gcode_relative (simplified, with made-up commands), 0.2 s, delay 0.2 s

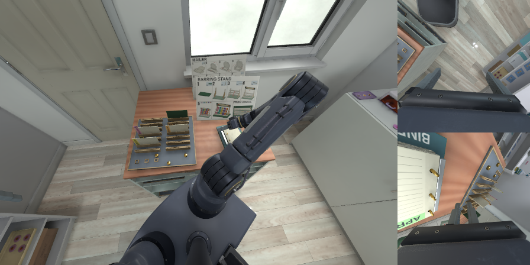R 251 -477 99, 60 52 -60, 0 76 65, 16. L 471 357 301, 0 0 -100, 0 100 0, 110. Base. Head -46 56. Camera 21 -52 756, 39 -40 -83, -72 -69 0

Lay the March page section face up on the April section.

T1 G91 G1 X27.8 Y36.6 Z6.2 A-4.6 B-0.6 C5.0 S15.6
